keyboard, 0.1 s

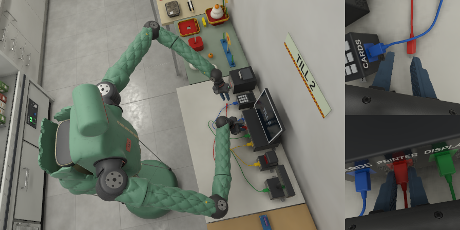R 241 1573 681, 67 73 12, 18 0 -98, 18. L 151 1545 898, 33 87 -36, -82 46 35, 26. Base. Camera 2468, -13 88 45, 99 15 0

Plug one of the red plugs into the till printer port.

R> z16
